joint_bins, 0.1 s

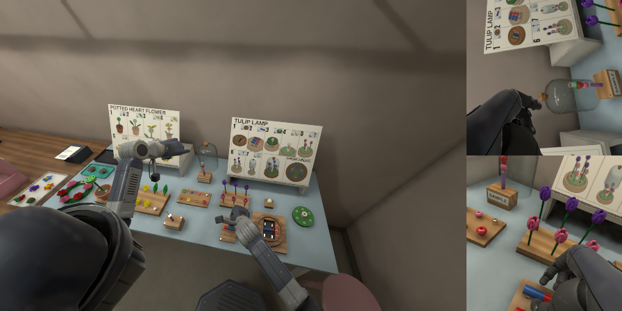R joints -25 9 -28 78 -14 -48 59, 397 135 839, -5 34 -94, 99 13 -1, 11, tips 15 29 125, 15 65 125, 6 43 74, -10 40 66, -21 39 59. L joints 78 37 -52 95 51 -67 -77, 521 449 1055, 46 44 -77, -69 72 0, 72, tips 15 12 123, 16 -105 124, 6 -44 75, -10 -40 66, -22 -39 60. Torso joints 708. Base. Camera 110 29 1572, 67 22 -71, 32 -95 0

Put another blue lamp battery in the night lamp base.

128 128 128 125 127 130 129 29 128 128 128 128 128 128 128 128 128 128 128 128 128 128 128 128 128 128 128 128 128 128 191 128 128 128 128 128 128 128 128 128 128 128 128 128 128 128 128 128 128 128
